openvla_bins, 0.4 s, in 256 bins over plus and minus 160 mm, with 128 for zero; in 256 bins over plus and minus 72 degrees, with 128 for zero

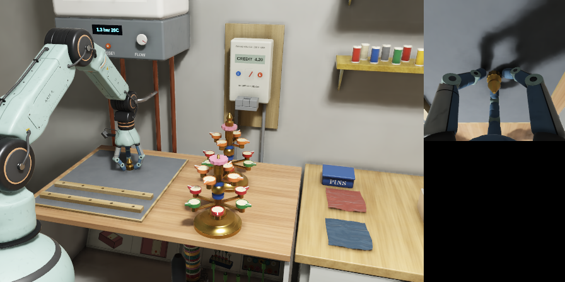R -308 90 1507, 0 93 38, 70 -27 66, 34, tips 0 -25 146, 21 12 147, -21 12 146. Base. Camera 676, 0 -93 -38

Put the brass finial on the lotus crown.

128 128 128 128 128 128 38 128 133 128 124 126 128 131 126 128 128 128 128
